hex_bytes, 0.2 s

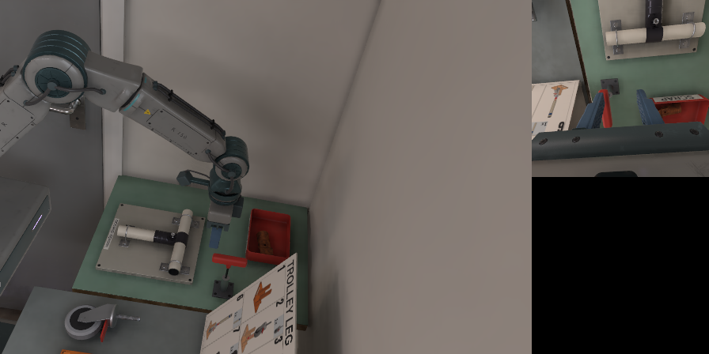R 53 883 809, -1 100 0, 6 0 100, 46. Base. Camera 1041, 12 65 75, 98 -19 0

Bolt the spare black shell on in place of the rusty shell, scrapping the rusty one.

6AA6FD811800800800940800800800
